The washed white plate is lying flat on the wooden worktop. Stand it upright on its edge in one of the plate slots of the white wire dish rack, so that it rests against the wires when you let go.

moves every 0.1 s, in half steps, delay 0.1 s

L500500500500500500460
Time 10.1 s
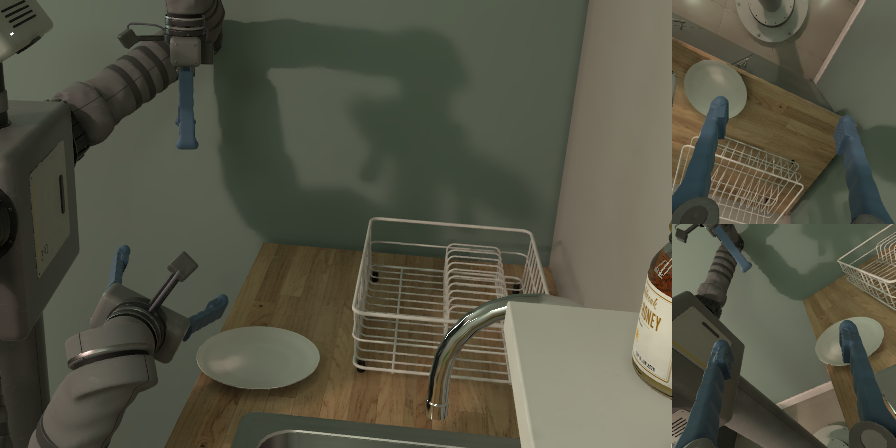C521 R453620506506512599591541490124e407684452 L442602607500600500483500598124e436571683

L507504488500498500460
L517508473498494498460
L528518453498486496460
L535526438494474494460
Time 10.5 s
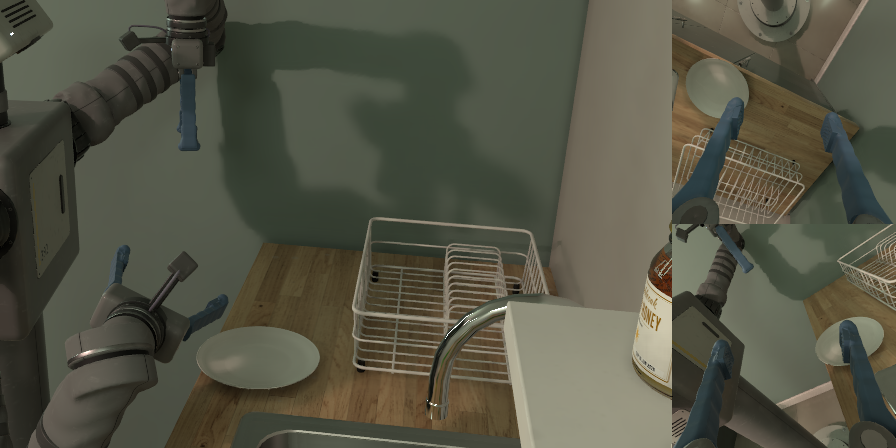C521 R453620506506512599591541490124e407684452 L444602604500600499481501598084e438571681

L535536430492464492460
L534544423490458492460
L532552423490456490470
L526560423490454490500
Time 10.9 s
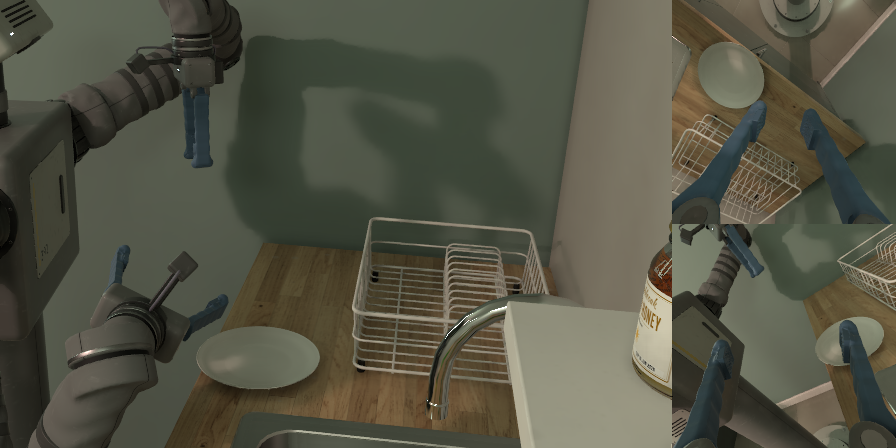C521 R453620506506512599591541490124e408684452 L450609592505600497461505592036e447574673

L521566427490454490500
L517570431488452489500e555552442
L513576435489452487500e553556442
L509580438489452487500
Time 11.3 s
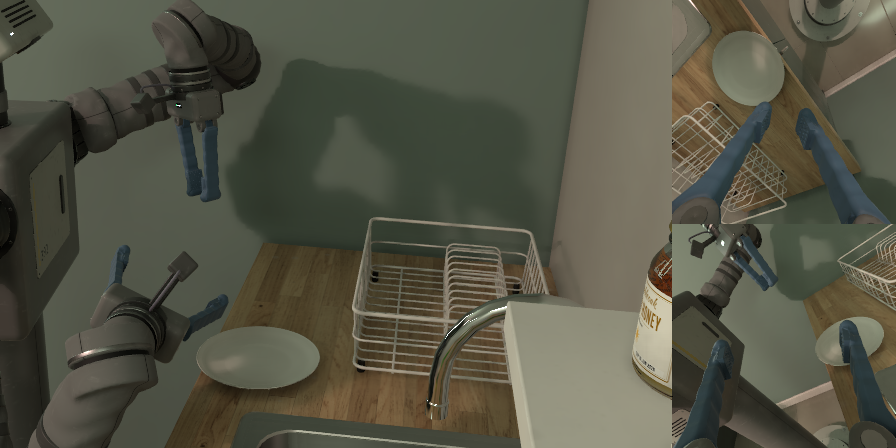C521 R453620506506512599591541490124e408684452 L454622579514599494435513575030e459583661

L505582442491454488500
L500584446490454490500
L498588452490454490500
L498590456488452489500
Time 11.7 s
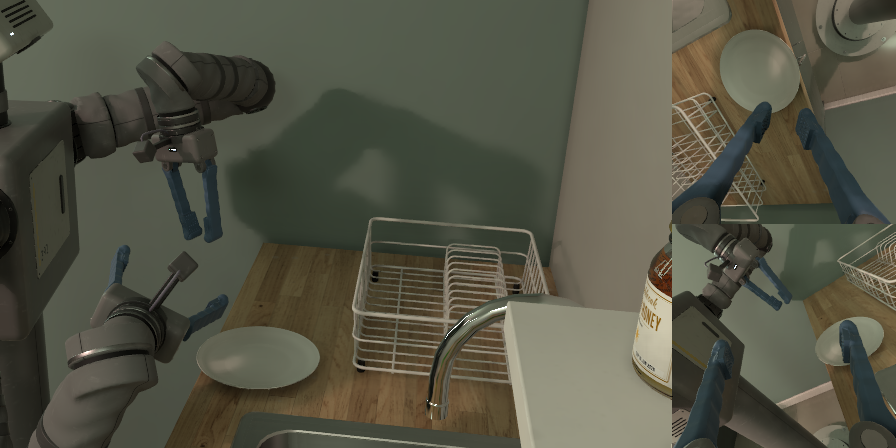C521 R453620506506512599591541490124e408684452 L454636569522597494419521554030e466591650

L498592462488452489500e529562443
L496590466488454489500e525562443
L495590472490454490500e518550447
L495590478490454490500e514530451
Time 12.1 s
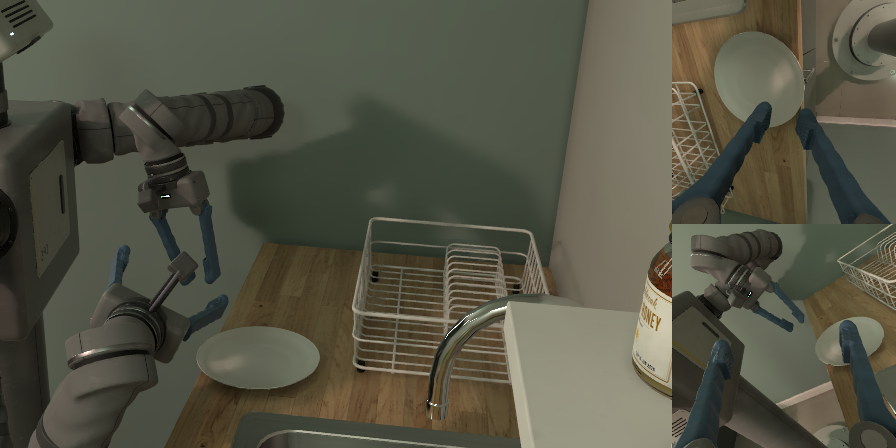C521 R453620506506512599591541490124e408684452 L454651563529596496409529529030e470601641

L497586484490456490500e510512458
L496582490492460490500e508502464
L498574496494470492500e505496474
L500562500496482496500e503494484
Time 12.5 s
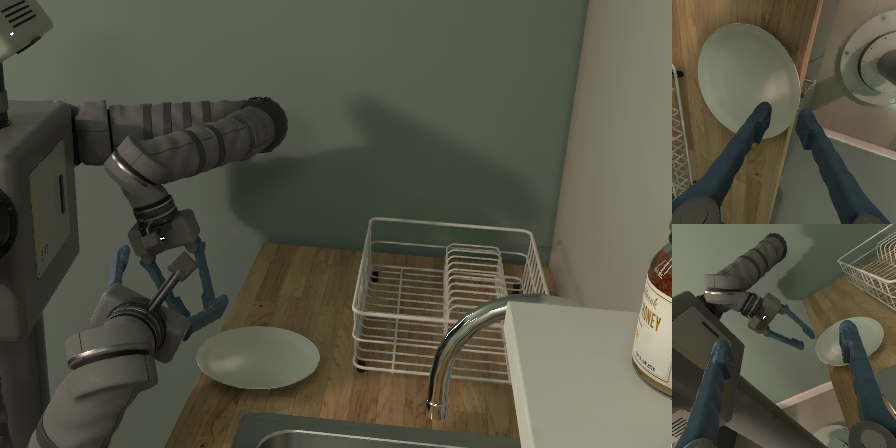C521 R453620506506512599591541490124e408684452 L453666561535594499407535505030e472602634

L500544502e500494496
L500524502
hold
hold
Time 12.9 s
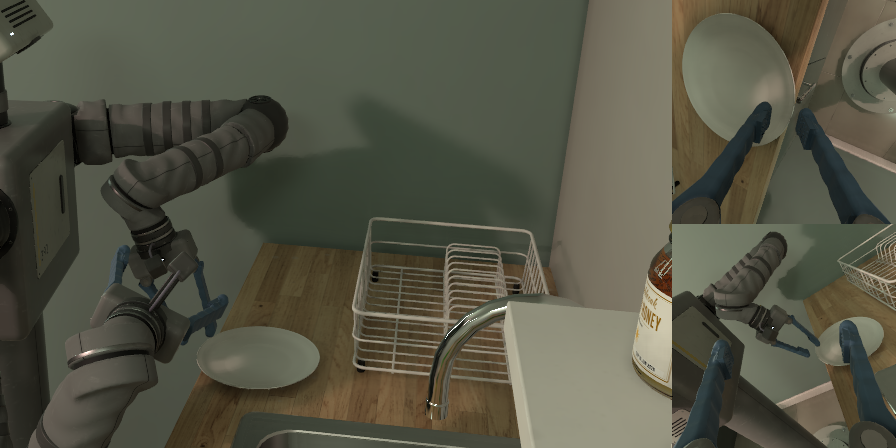C521 R453620506506512599591541490124e407684452 L453671561536593500407536501030e472602633

hold
L500504500
L502516500
L506530498498500500500
L508540498
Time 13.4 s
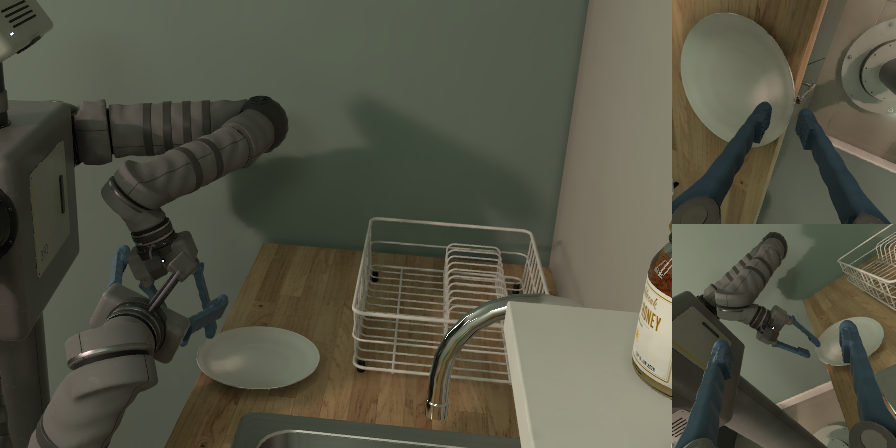C521 R453620506506512599591541490124e407684452 L454673561536593500407536502030e472603633

L512540499
L514534499
L516526499
L518518501
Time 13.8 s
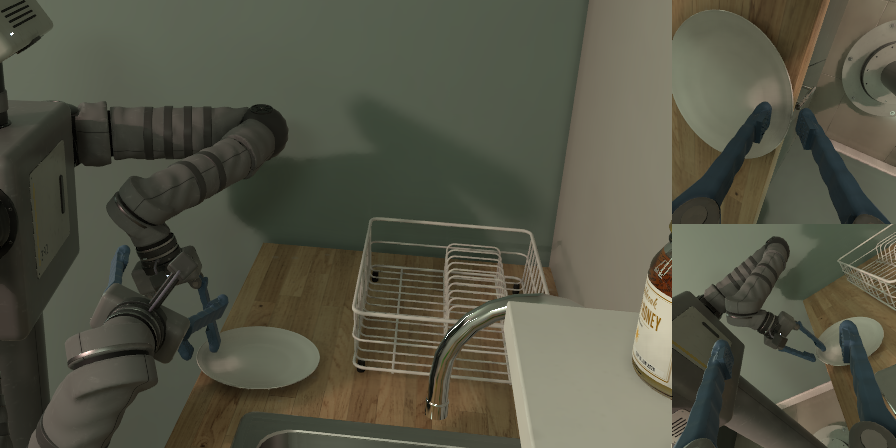C521 R453620506506512599591541490124e407684452 L456679561536593499407536501030e472607634

L518512501
L516508501
L514506501
hold
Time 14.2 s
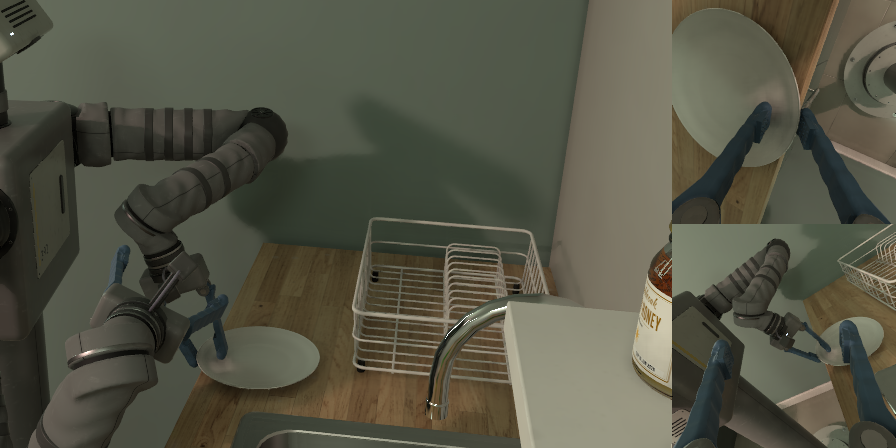C521 R453620506506512599591541490124e407684452 L458681561536593499407536501030e472608636

L504502500
hold
hold
L500500500500500500469
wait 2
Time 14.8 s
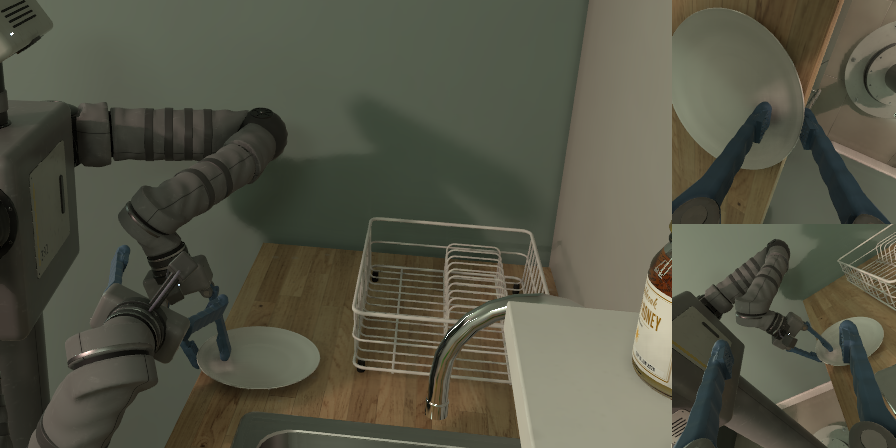C521 R453620506506512599591541490124e407684452 L459682561536593499407536501030e472608636

hold
hold
hold
L498502500
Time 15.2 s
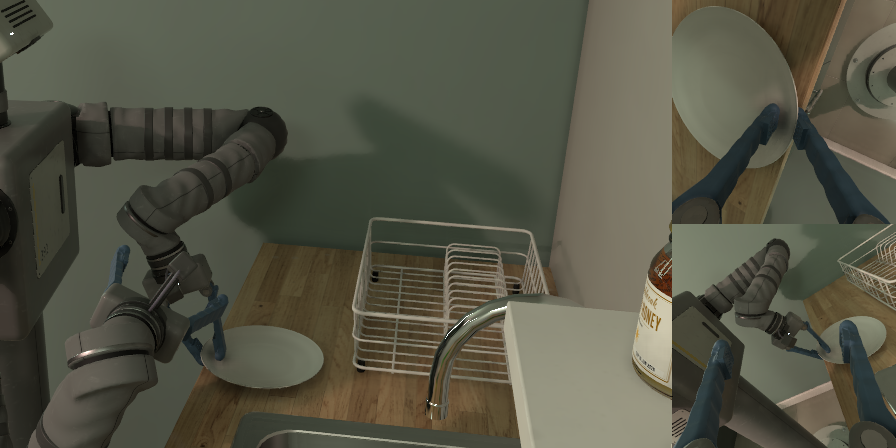C521 R453620506506512599591541490124e407684452 L459681561538593499407538501012e472607636

L500498500
L500490500e498482506
L502472500e498462508
L506452500502500510500
